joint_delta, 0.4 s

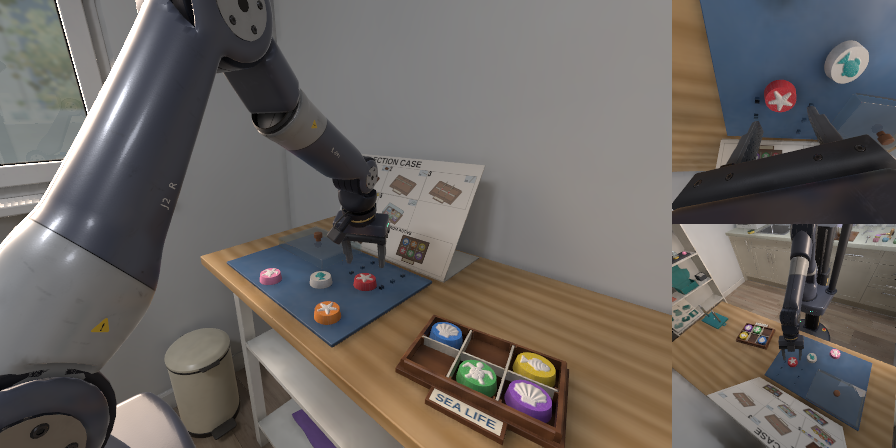R joints -15 43 78 7 40 -17, 607 169 75, 29 16 -94, -48 88 0, 66. Torso joints 499. Base. Camera 142 -275 388, 61 72 -33, 75 -66 -3

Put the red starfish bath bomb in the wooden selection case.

R500512504500484502498 B500500500
